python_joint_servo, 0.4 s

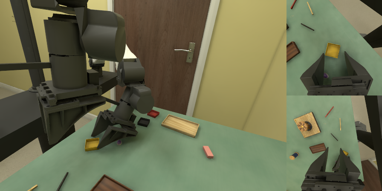R joints 8 15 95 72 92 -51, 365 -297 149, -2 -5 -100, -86 52 0, 36. L joints 43 64 53 55 59 95, 360 -154 17, -27 -44 -86, -77 63 -8, 63. Camera 587 -454 334, -25 88 -41, 95 30 6
right.servo_j([0.146, 0.254, 1.656, 1.261, 1.613, -0.883])
right.gripper.move(0.036)
left.servo_j([0.757, 1.124, 0.931, 0.966, 1.038, 1.656])
left.gripper.move(0.063)

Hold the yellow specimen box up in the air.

left.servo_j([0.754, 1.124, 0.937, 0.950, 1.025, 1.654])
left.gripper.move(0.035)
